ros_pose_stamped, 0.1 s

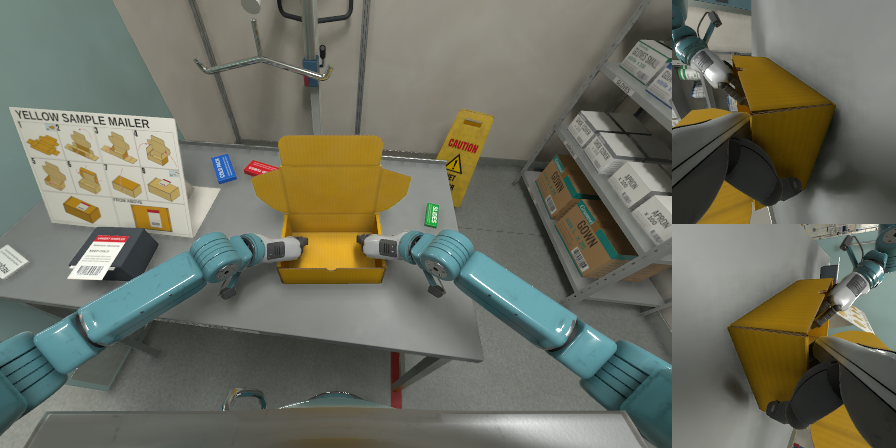R 486 -105 904, 70 -9 -71, 7 100 -6, 20, tips 13 29 124, 21 63 125, 5 64 124. L 485 122 896, 70 9 -71, -6 100 6, 20, tips 13 -28 124, 21 -62 124, 5 -63 125. Base. Head 0 52. Camera 115 0 1452, 61 0 -79, 0 -100 0
right_pose: {position: {x: 0.4857, y: -0.1054, z: 0.9043}, orientation: {x: 0.019, y: 0.924, z: -0.042, w: 0.381}}
right_gripper: {position: 0.0195}
right_thumb: {thumb_x: 0.0129, thumb_y: 0.0286, thumb_z: 0.1241}
right_index: {index_x: 0.0210, index_y: 0.0626, index_z: 0.1246}
right_middle: {middle_x: 0.0045, middle_y: 0.0637, middle_z: 0.1239}
left_pose: {position: {x: 0.4845, y: 0.1220, z: 0.8962}, orientation: {x: -0.018, y: 0.925, z: 0.042, w: 0.378}}
left_gripper: {position: 0.0198}
left_thumb: {thumb_x: 0.0128, thumb_y: -0.0277, thumb_z: 0.1241}
left_index: {index_x: 0.0206, index_y: -0.0615, index_z: 0.1243}
left_middle: {middle_x: 0.0045, middle_y: -0.0635, middle_z: 0.1246}
base: {forward: 0.0000, left: 0.0000, turn_left: 0.000}
head: {pan: -0.001, tilt: 0.909}

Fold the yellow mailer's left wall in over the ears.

right_pose: {position: {x: 0.4838, y: -0.1059, z: 0.9506}, orientation: {x: 0.019, y: 0.923, z: -0.041, w: 0.383}}
right_gripper: {position: 0.0268}
right_thumb: {thumb_x: 0.0139, thumb_y: 0.0247, thumb_z: 0.1240}
right_index: {index_x: 0.0210, index_y: 0.0672, index_z: 0.1252}
right_middle: {middle_x: 0.0046, middle_y: 0.0672, middle_z: 0.1249}
left_pose: {position: {x: 0.4835, y: 0.1222, z: 0.9347}, orientation: {x: -0.019, y: 0.923, z: 0.043, w: 0.383}}
left_gripper: {position: 0.0268}
left_thumb: {thumb_x: 0.0152, thumb_y: -0.0243, thumb_z: 0.1241}
left_index: {index_x: 0.0205, index_y: -0.0662, index_z: 0.1248}
left_middle: {middle_x: 0.0045, middle_y: -0.0664, middle_z: 0.1250}
base: {forward: 0.0001, left: 0.0001, turn_left: 0.000}
